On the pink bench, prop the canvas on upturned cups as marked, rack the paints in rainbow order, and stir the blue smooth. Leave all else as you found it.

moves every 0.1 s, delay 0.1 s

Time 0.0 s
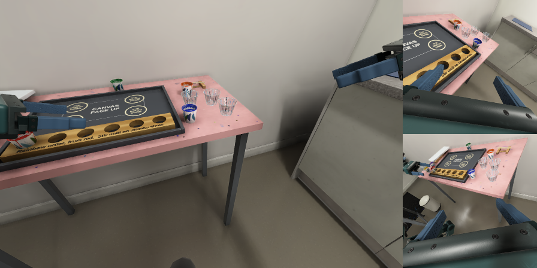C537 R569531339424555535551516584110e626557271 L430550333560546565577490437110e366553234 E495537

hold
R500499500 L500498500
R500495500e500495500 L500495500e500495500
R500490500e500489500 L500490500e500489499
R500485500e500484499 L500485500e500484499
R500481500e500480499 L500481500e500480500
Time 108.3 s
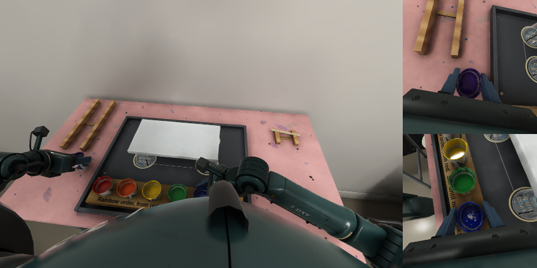C550 R497629297445583508515500599059e593599259 L395631333513578561598500478044e382581225 E506550

hold
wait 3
R501492500 L500494500
R504482501500501500500 L501486500
R514473505500505500500 L507477499501502500500
R526468510500509501508 L516473496500504500500e494489498
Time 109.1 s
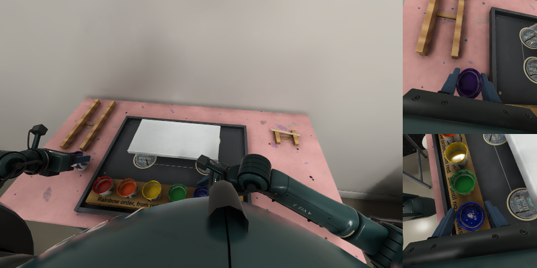C550 R498624297445583509516500599064e595597260 L396627333514578561597500478044e381579225 E506550

R540473517501516501500 L530472492500506500500e494490498
R551481524502523502500 L541475489500509500500
R558485528502527502500 L548482487500511500500
R562486530502528502500 L550488486500511500500
R561487530502527502500 L550492487500511499500
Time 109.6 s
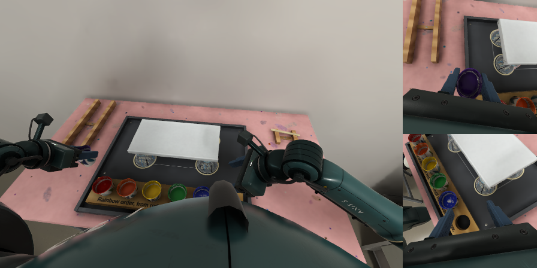C550 R521612308449581529548499588072e609590253 L414615328521578558594501465044e379576225 E506550

R560487528502526502500 L550495488500512499500
R559487527501526501500 L551498491500512500500
R560487527501527501500 L553499494500512500500
R560488527502527502500 L555499496500512500500
R556489525502524501500 L555499497500512500500
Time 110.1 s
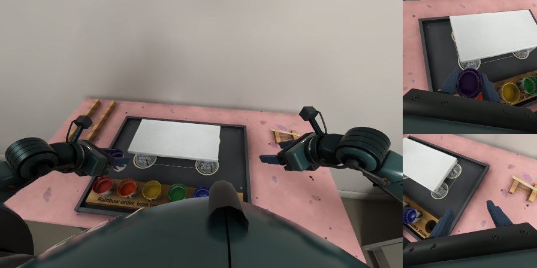C550 R558604325470578555588499548072e624577239 L445612322535578552582501443044e380581238 E506550

R540491518502517501500 L553499495500512499500
R522495510501510500500 L551500492499512499500
R509498504500505500500 L551500489499512499500
L553500486500513500500
R500500500 L553500482500513500500
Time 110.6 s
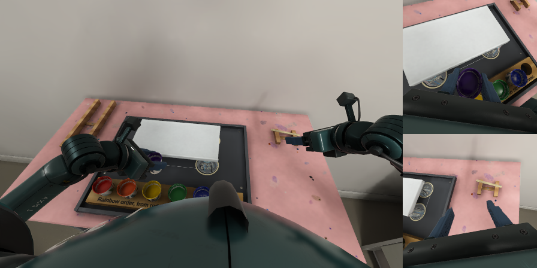C550 R573601332483577562596500526072e625574238 L471612319545578543569500428044e391593251 E506550

L551500479500512499500
L547500477500511499500
L544500475500510500500
L545500473500511500500
L547500474500511500500
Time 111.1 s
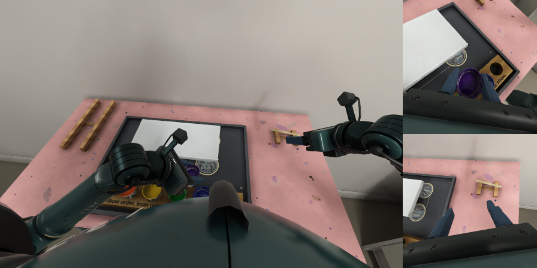C550 R573601332483577562596500526072e625574238 L501612306553578532550501414044e413605261 E506550

L546501478500511500500
L543503483500510499500
L532509489500508499500e524505501
R500500500 L519514494499505500500
L508514497
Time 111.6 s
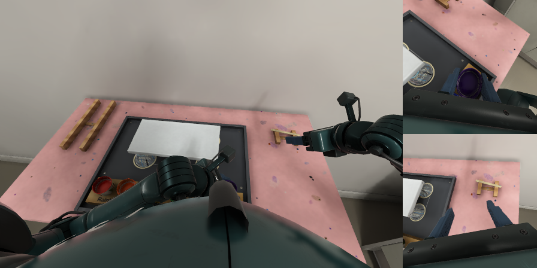C550 R573601332483577562596500526072e625574238 L522614297558578522535501406044e428609265 E506550

L502510499
L499506500
L499502500
hold
hold
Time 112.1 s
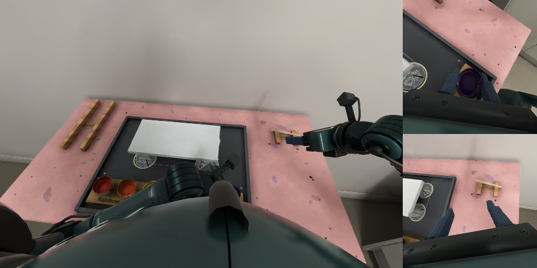C550 R573601332483577562596500526072e625574238 L524619296558579521533500406044e428610263 E506550

L500503500
L500507500
L500514500
L501519500
L500517500
L500513500501500500500
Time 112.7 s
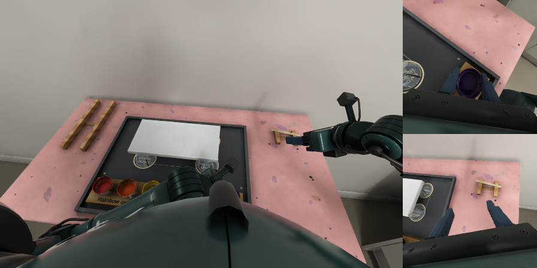C550 R573601332483577562596500526072e625574238 L524626296558579521533500406044e426610261 E506550

L500508500
L500504500500500500520
hold
hold
hold
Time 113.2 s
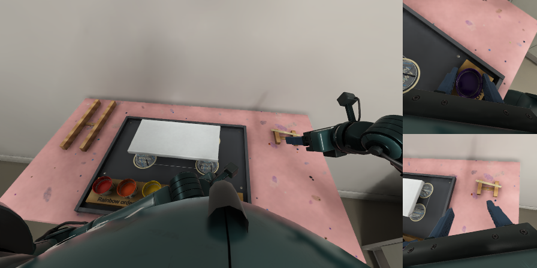C550 R573601332483577562596500526072e625574238 L524629296558578521533501406061e425610260 E506550

hold
hold
R501502502498503502460 L499492500
R503504505495508505460 L496482500
R505507509491514509460 L487473504500497499500
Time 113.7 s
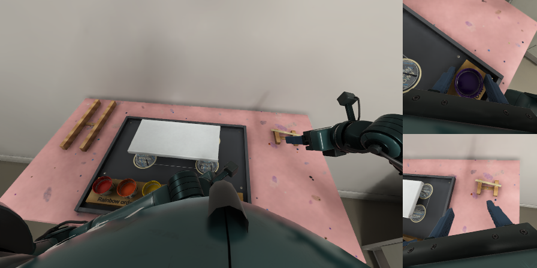C550 R574602333484578560598505521072e624576239 L524625296558578521533500406064e425610261 E506550

R506510512488518512500 L475468511500493499500
R507510513487520513500 L462473519500489500500
R507510513486521514500 L452481527500486500500
R507510513487521514460 L446486534500484500500e465488494
R506510512487521513468 L443487538501483500500e465485493
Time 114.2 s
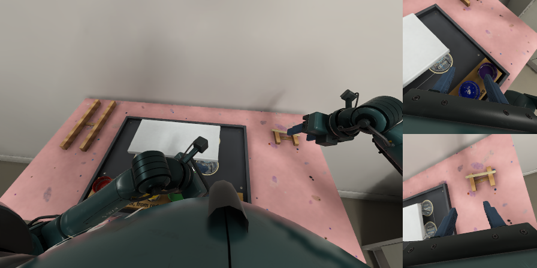C550 R577607339482587547595528484053e618582248 L505613306554578532550500414064e416606262 E506550

R506510513486521513500 L444488537501483500500e467484493
R506509514486521513500 L445488536500483500500
R506509514486522514500 L444488532500483500500
R507510513486522514500 L443488527501483499500
R506510513486522514500 L442488524501483499500
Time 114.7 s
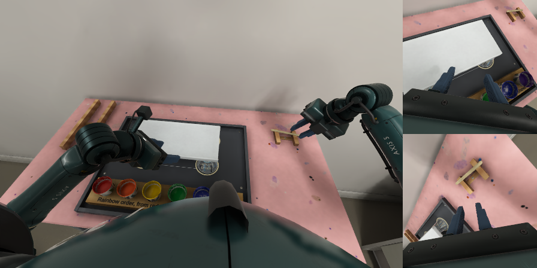C550 R581613347473592529566540436026e609585261 L470605326541577550577500437064e394595256 E506550

R506509514487522514500 L444488522500484500500
R506509515486522514500 L459491517500488500500
R505509514486522513500 L478495510501493501500
R504508514487521513500 L491498505
R505508514487520513500 L497500502500499500500
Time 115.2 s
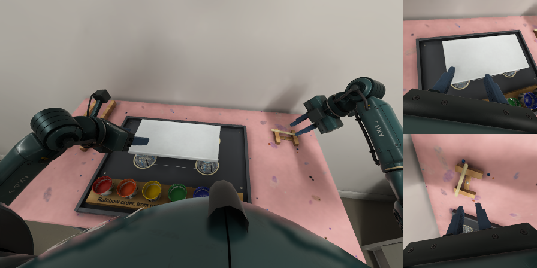C550 R583618355458589519522530407026e603584271 L451601334531576557588500452064e387588252 E506550

R506508514487520513500
R505508515487521513500
R505508515487521513500
R505507514488519512500
R504505509492514508500
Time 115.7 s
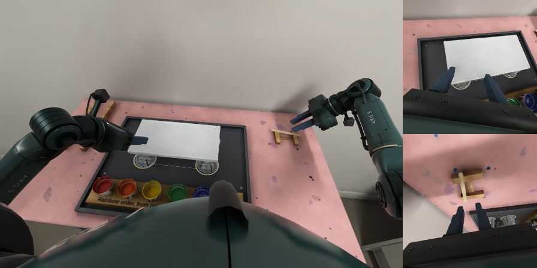C550 R586622363444582516483508402026e598580280 L451601334531576557588500452064e387588252 E506550

R502503505495508505500
hold
hold
hold
hold
hold
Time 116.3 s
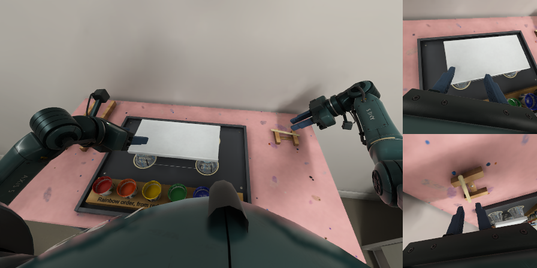C550 R587623365441579517473500404026e596576284 L451601334531576557588500452064e387588252 E506550

hold
R501500501
hold
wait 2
R500505500500501500500
R500510500
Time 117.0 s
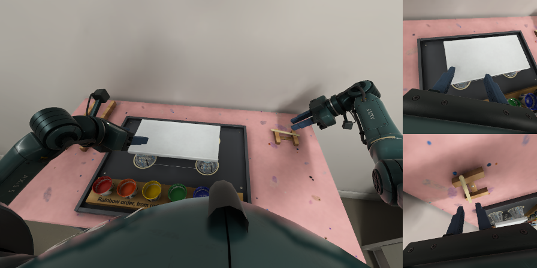C550 R587623365441579517473500404026e596576284 L451601334531576557588500452064e387588252 E506550

R499517501
R498522502
R499523501500501500500
R500519500
R500512500
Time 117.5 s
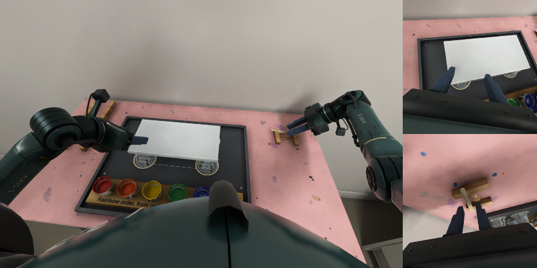C550 R587633365441579518471500404026e593575287 L451601334531576557588500452064e387588252 E506550

R500506501
hold
hold
R500500500500500500474
hold
